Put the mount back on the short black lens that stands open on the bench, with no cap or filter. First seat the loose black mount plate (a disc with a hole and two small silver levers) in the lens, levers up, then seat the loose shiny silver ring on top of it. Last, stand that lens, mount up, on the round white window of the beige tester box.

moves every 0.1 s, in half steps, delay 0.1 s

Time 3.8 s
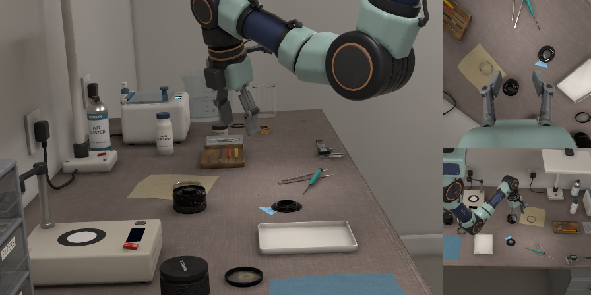C514 R506567557512595529569513429060e553533490

R528524486510468491500
R528524486510468491500
R525522489510468491500
R525524489510468491500
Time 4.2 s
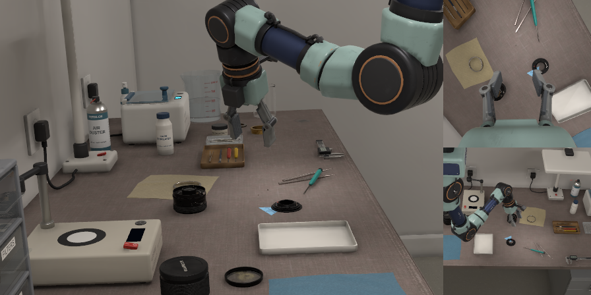C514 R512572554511592538585512448060e561537482

R526526487510468491500
R525526489510470491500
R522526488510470491500
R522526488510468491500
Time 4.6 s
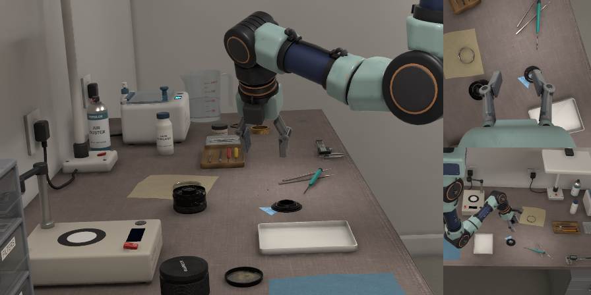C514 R517578551507588547595508470060e569538474

R522528488510468491500
R520530490510468491500
R519534491509470492500
R519542491506480495500
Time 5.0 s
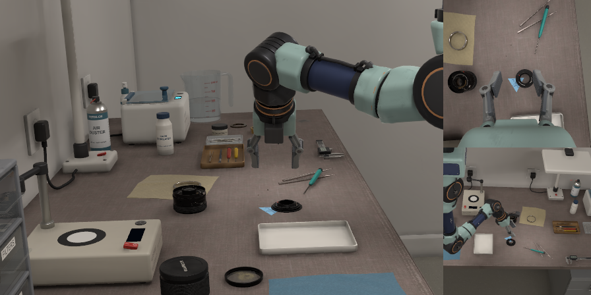C514 R521584549501584555600502494060e578539466

R519544491503490497500
R512530492
hold
hold
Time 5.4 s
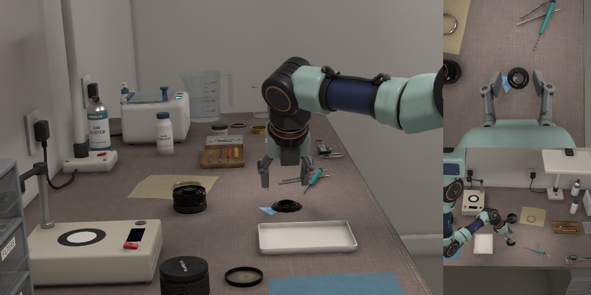C514 R525592547498582557600499504060e582538462

hold
R501520504
R501538507501500501500
R501538504
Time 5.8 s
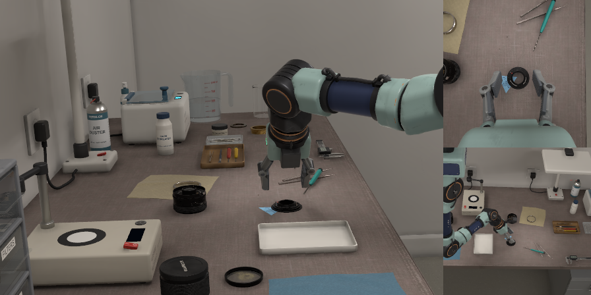C514 R525594547498582557600500504060e582539462

R501528499
R501518499
R500510500
hold
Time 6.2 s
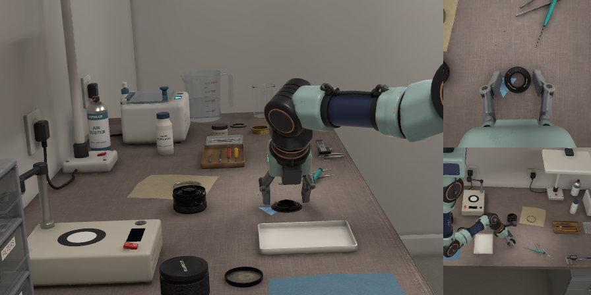C514 R525600548498582557600500504060e581539463

hold
R500500500500500500485
hold
hold
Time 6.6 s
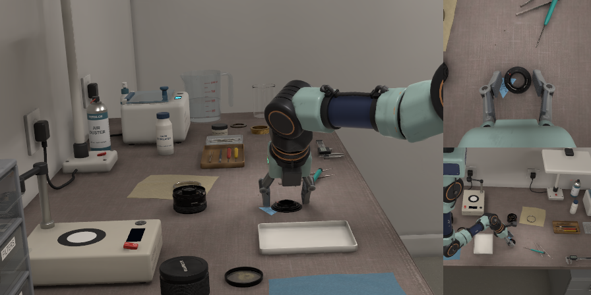C514 R525600548498582557600500504060e581539463

hold
R499498499
R496480498
R487458501500500500493
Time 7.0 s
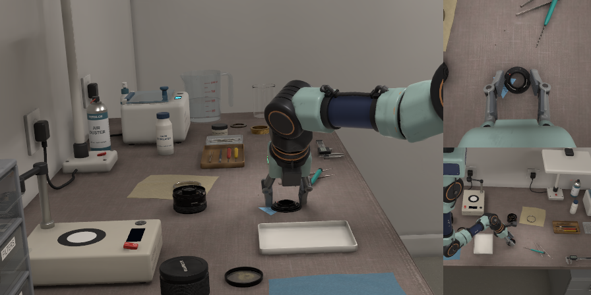C514 R525600548498582557600500504050e581539463

R467440503506500500504
R446434503511500501500
R422450503516500499500
R402474505518500500500
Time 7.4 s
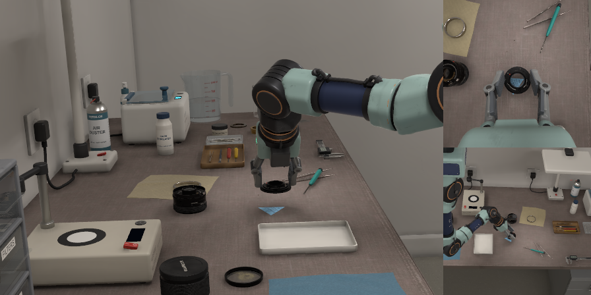C514 R519589548497579561600500504050e580539465

R391490504520500501500
R391496504520500504500
R396500505518500502500
R411504503515498502500
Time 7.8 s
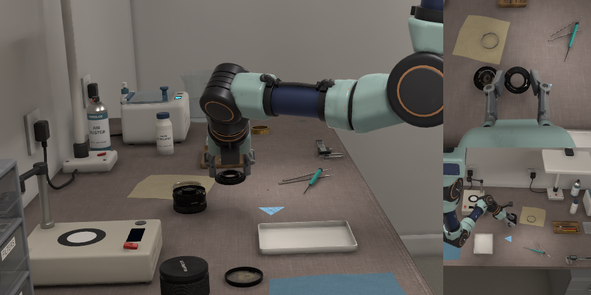C514 R497586549498570572600500503050e566538473

R431508501
R449510500
R473508500500500500500
R492504500
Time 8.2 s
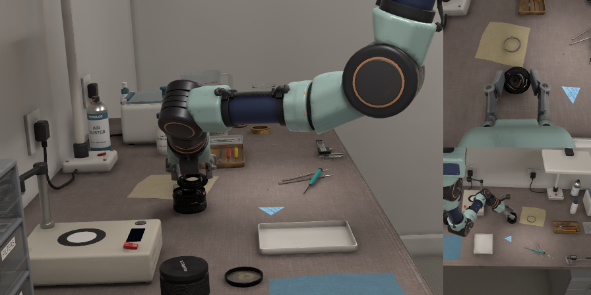C514 R481587550497564576600500504050e553535477

hold
hold
R501502504
R502504509
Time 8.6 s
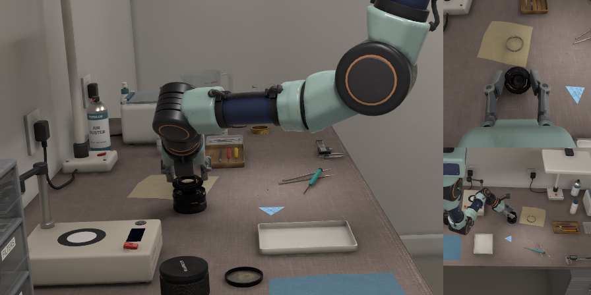C514 R480587549497564576600500504050e552535478

R501506507
R500508503
R500510500
R500508500
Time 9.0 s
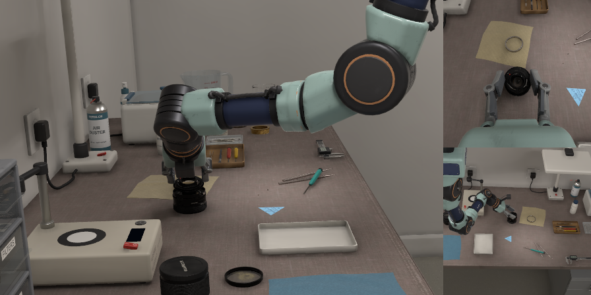C514 R480589551497564576600500504050e551535478

R501506501494500500500
R500506503486500499500
R500504506483500499500
R500504508480500499500
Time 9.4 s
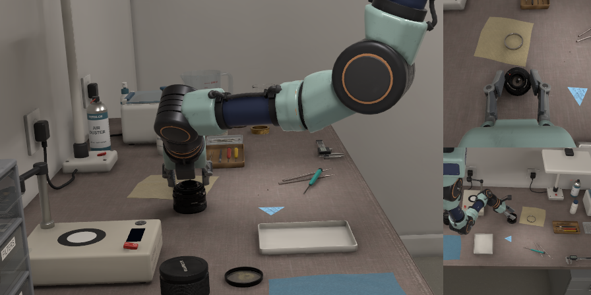C514 R481590551497568573600500504050e551535479

R501504507479500500500
R500506506479500500500
R501506504483500499500
R500506503486500499500
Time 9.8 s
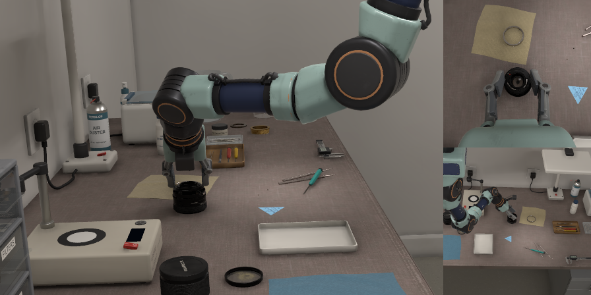C514 R480591552497578562600500503050e549534482

R501506501492498500500
hold
hold
R501498499
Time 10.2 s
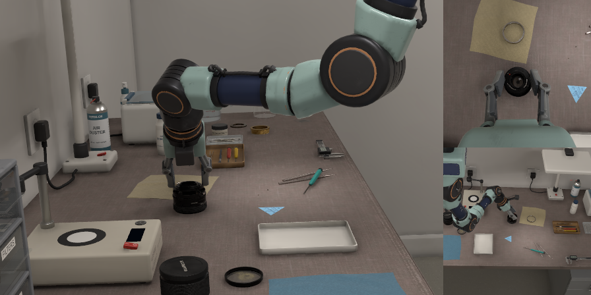C514 R480591553497582557600500504050e548533483

R501492499503502500500
R502490496514502501500
R502492493525500501500
R503494489533500500500
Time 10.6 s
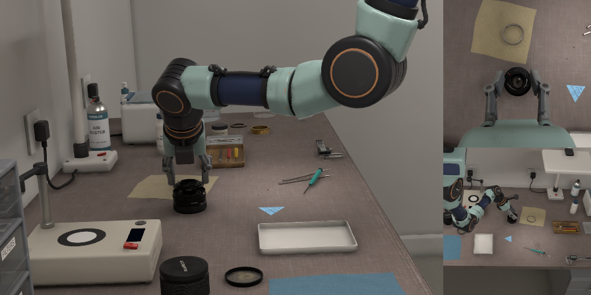C514 R480589553498580560600500503050e549534482

R502492490534500502500
R499492490534500502500
R501494489531500502500
R499496493520500501500
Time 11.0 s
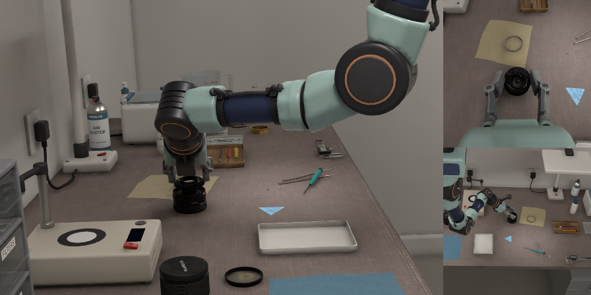C514 R481588551497563577600500503050e552535478

hold
hold
R499506501
R499512501
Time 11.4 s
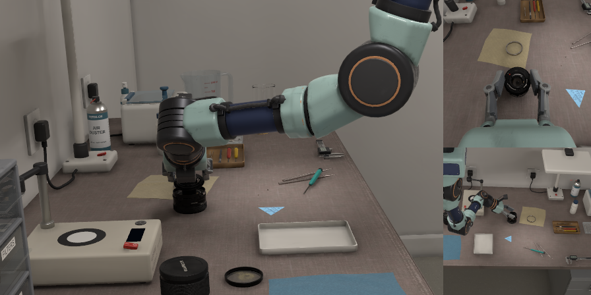C514 R481588550497556583600500504050e552535477

R499512501
R500510503
R500506503494500500500
R500504506487500498500
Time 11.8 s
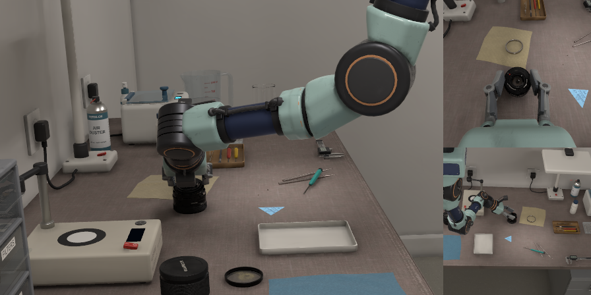C514 R481590550497556583600500504050e551535477

R500502506483500499500
R498504507480500499500
R500504506480498499500
R498504507480498499500
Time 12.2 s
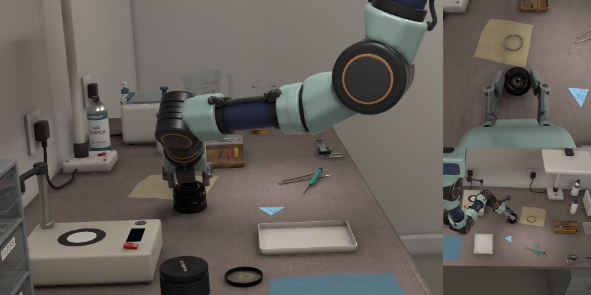C514 R481591551497565576600500503050e551535479

R500504506480500499500
R498502504484500501500
R500500503492500500500
hold
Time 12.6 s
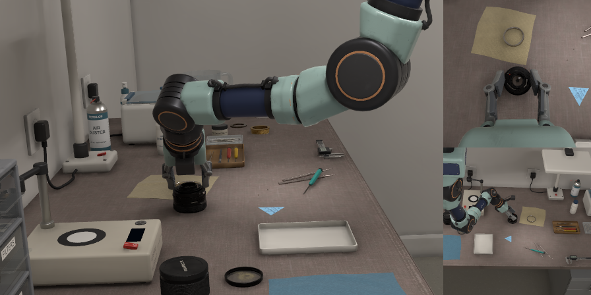C514 R480592552497575566600500504050e550534481

R500500500
hold
hold
hold
R500500500500500500510
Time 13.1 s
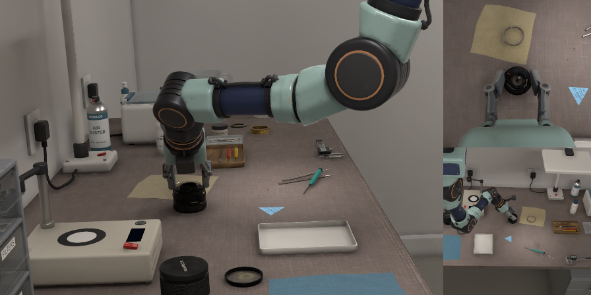C514 R480592552497576565600500504050e549534481

R500500500500500500507
hold
hold
R498490510500498500510
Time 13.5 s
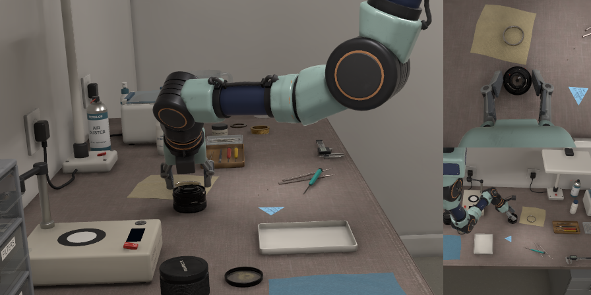C514 R480592552497576565600500504057e550534481

R497472527500494500500
R496464555497486500500
R492474583496476498500
R489490599496470498500
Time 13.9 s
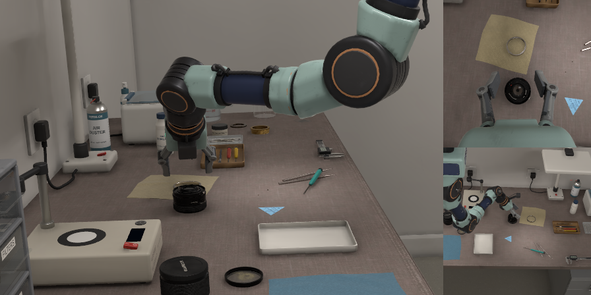C514 R480586560493577564599500512067e549533483

R489506601494468500500
R491522589494472500500
R494536562497482500500
R497536532499490501500
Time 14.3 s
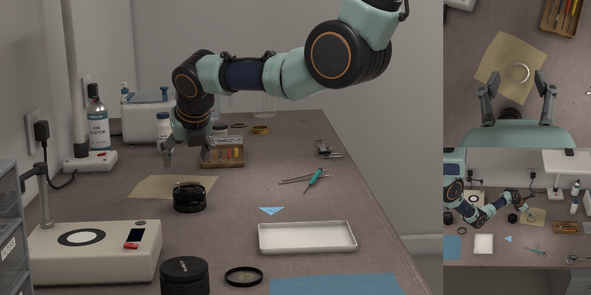C514 R477589580481579558595500532067e545529495

R499520511
hold
hold
hold
R497520500501500499500
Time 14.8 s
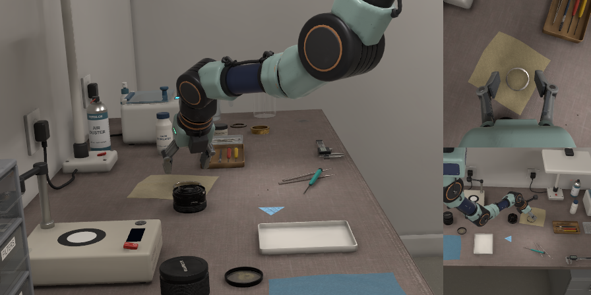C514 R477592583479579557594500534067e543527499

R497536500
R499536501
R501526501
R500516500
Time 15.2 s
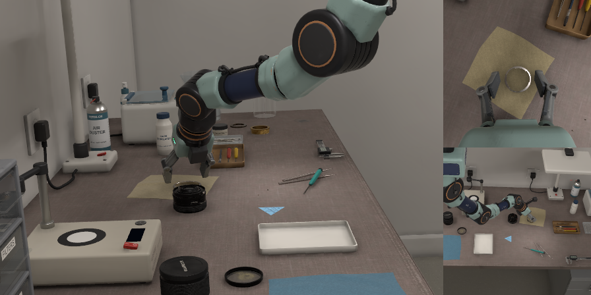C514 R477598583479579557594499534067e541525501

R501510499
hold
hold
R500500500500500500486
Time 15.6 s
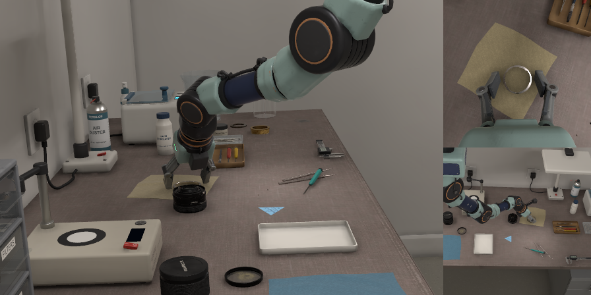C514 R477601583479579557594499534067e540524502

hold
hold
hold
R499496499
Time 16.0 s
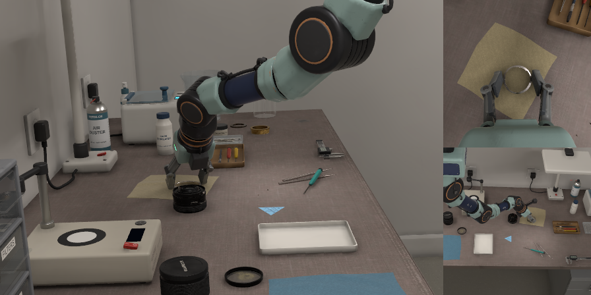C514 R477601583479579557594499534057e540524502

R499480496500500500494
R500462492
R504442475497500500500
R505434455494500497500
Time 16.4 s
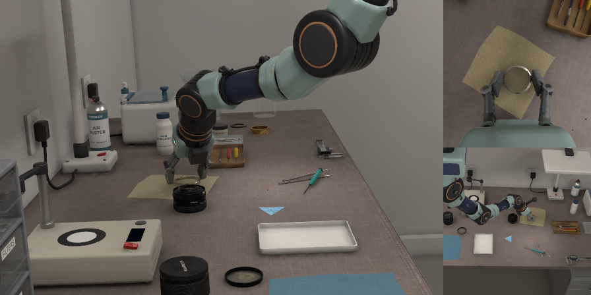C514 R477596582479579557594499534057e542526499

R507452427492500497500
R508476407492500497500
R509496403492500497500
R509504414494500497500
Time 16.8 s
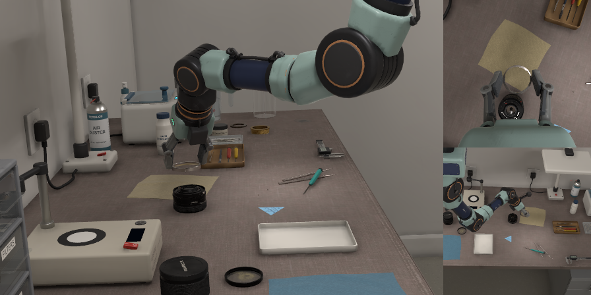C514 R479586568480582553594500535057e549532489

R506510435496500498500
R504512451
R501508475
hold
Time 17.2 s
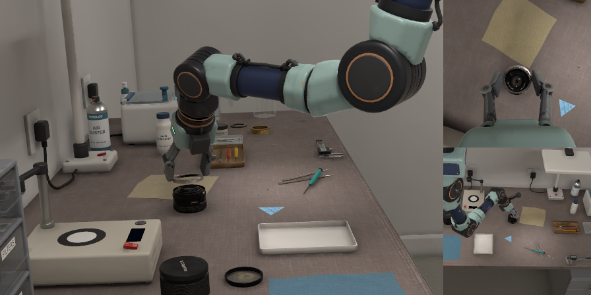C514 R480587553482584551594500535057e555535482

hold
hold
R501508501499500499500
R501514501
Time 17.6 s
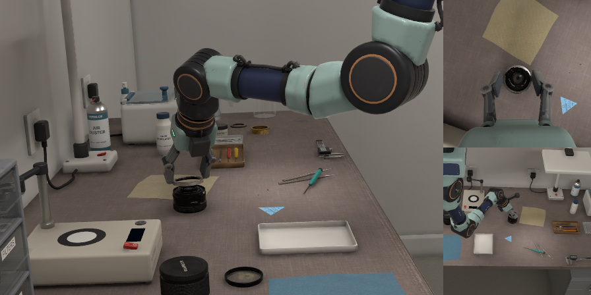C514 R480588552482584551594500535057e555535481

R501514501
R501510499
R500506500
R499504501
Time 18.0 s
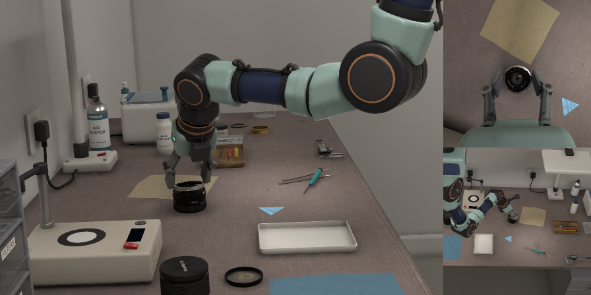C514 R480591552482585550594499535057e555535482

R498502504503500503500
R500502503506500503500
R500504503506500503500
R499504501507500502500
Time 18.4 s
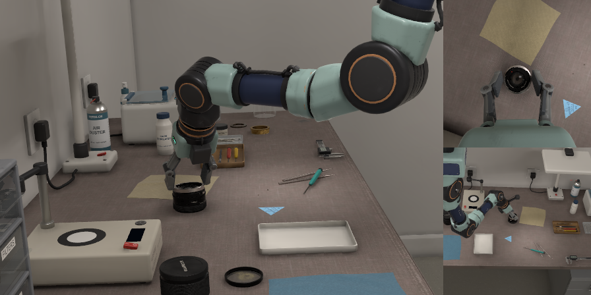C514 R480591553481583552594500535057e555535481

R500502500508500503500
R499502499508500503500
R500502500
hold
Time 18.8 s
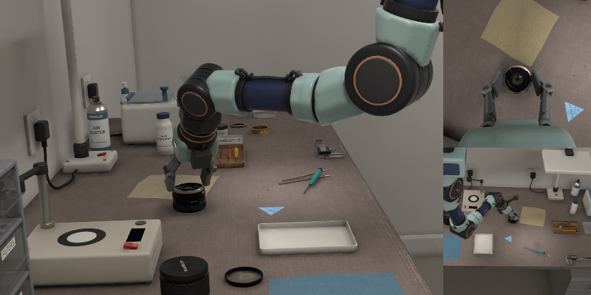C514 R480592553479580556594500535057e556536480

hold
hold
R500502500500500500519
R500500500
hold
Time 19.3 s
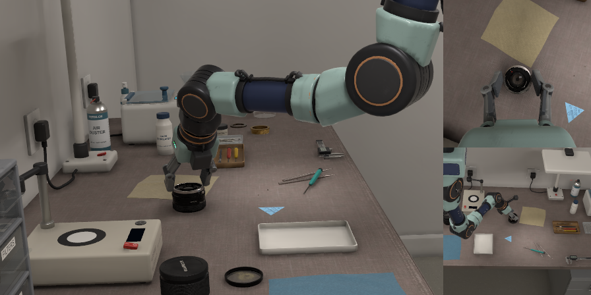C514 R480592553479580557594500535058e557536480

hold
hold
hold
R500510500
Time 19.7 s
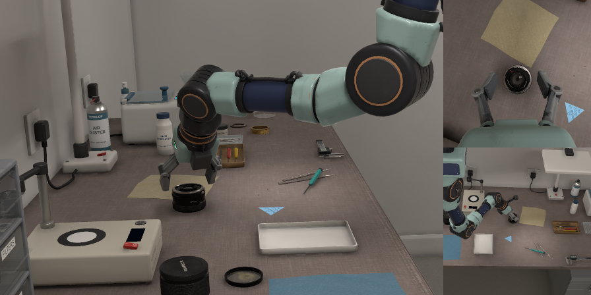C514 R480592553479580557594500535076e557536480

R499526501496500498500
R500532503
R500526503
R501518499
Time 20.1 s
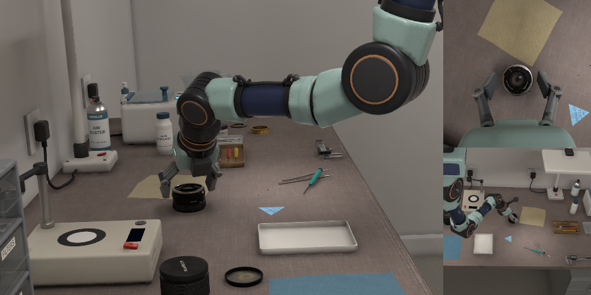C514 R480596553480581556594500535076e555535481

hold
R500502500
R500500500500500500481
R500500500
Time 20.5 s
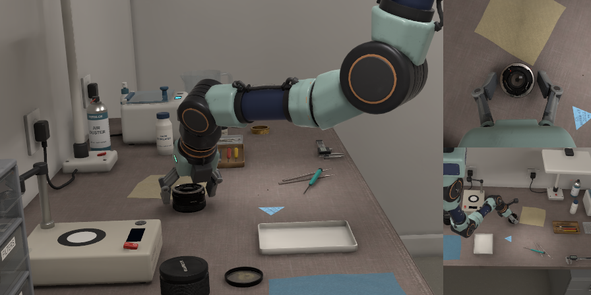C514 R480599553480581555594500535076e555535481

hold
hold
R500496500
R499478496
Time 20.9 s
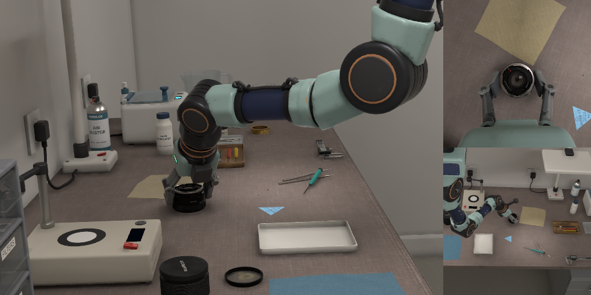C514 R480599553480581555594500535062e555535481

R495454488500500500493
R491430478500500500504
R486416467500498500500
R481430449500486500500
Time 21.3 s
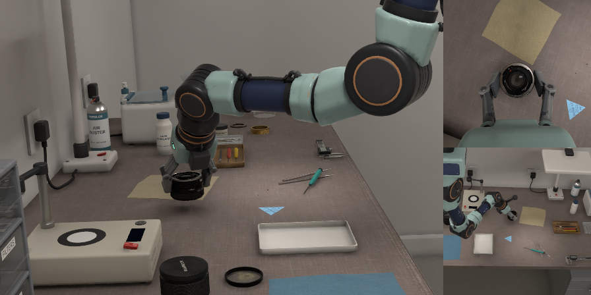C514 R479590551480581555594500535062e556536480

R475456436500472500500
R474480426500466500500
R470494422500464500500
R469500418500462500500
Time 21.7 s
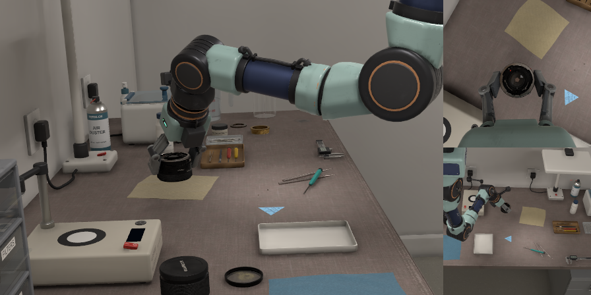C514 R475579538471581552587500549062e560537475

R469500421499462501500
R471500421499462501500
R471500421500462500500
R470500419500462500500
